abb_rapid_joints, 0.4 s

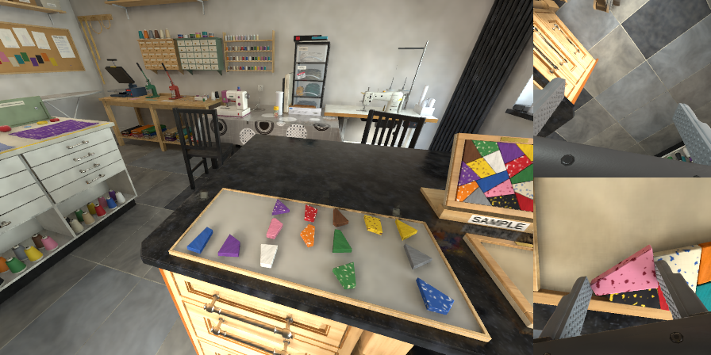R joints 94 132 -92 92 -93 91 -24, 75 -657 51, 0 0 -100, -28 -96 0, 65. L joints 15 140 34 99 -24 115 -145, 218 263 433, 0 0 -100, 0 100 0, 110. Torso joints 451. Base. Head -23 31. Camera 123 -36 413, 79 -34 -51, -39 -92 0
T_ROB_R: MoveAbsJ [94.1,131.9,-92.2,92.1,-92.9,91.0,-23.5], vmax, fine, tool0;
T_ROB_R: g_MoveTo 65.3;
T_ROB_L: MoveAbsJ [14.7,140.5,33.6,99.3,-24.3,115.0,-144.6], vmax, fine, tool0;
T_ROB_L: g_MoveTo 110.0;
Set_torso [451.1];
Set_base [0.0,0.0,0.0];
Set_head [-23.1,30.7];

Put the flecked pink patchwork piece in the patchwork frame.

T_ROB_R: MoveAbsJ [94.2,131.7,-93.0,92.1,-93.1,90.2,-23.4], vmax, fine, tool0;
T_ROB_R: g_MoveTo 59.4;
Set_base [0.0,0.1,0.0];
